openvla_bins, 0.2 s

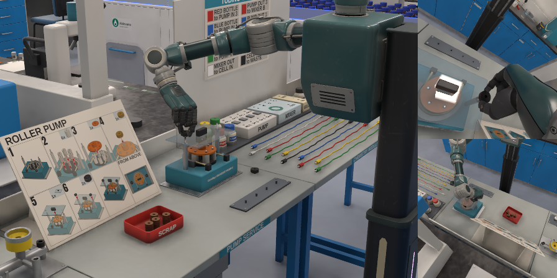R -68 -24 1826, 1 94 34, 68 24 -69, 10, tips 15 29 124, 15 65 125, 7 45 63, -10 43 56, -22 42 51. Base. Camera 768, 0 -94 -33

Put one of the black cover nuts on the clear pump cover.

128 131 129 128 128 128 0 128 128 128 128 128 128 128 128 128 128 128 128 128 128 128 128 128 128
